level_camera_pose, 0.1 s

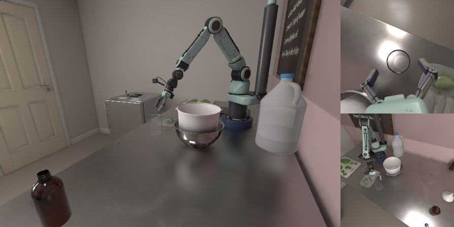R -73 217 796, -54 83 -14, -25 0 97, 92. Camera 350, -1 29 96, 100 3 0
R482554449446583486475500597092

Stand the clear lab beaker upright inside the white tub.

R480560448
